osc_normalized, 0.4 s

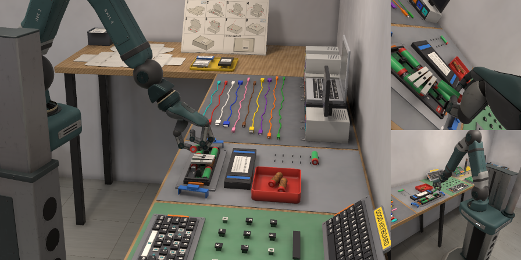R 95 -459 81, -12 -6 -99, 22 -97 4, 4, tips 19 33 106, 18 60 108, 6 44 63. Base. Camera -1256 -999 681, 87 35 -35, 37 -93 0

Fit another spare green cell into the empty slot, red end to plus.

[-0.041, 0.045, -0.109, -0.003, 0.013, -0.004, 1.00, 0.000, 0.000, 0.000, 0.000, 0.000, 0.000, 0.000, 0.000, 0.000, 0.000, 0.000, 0.000]
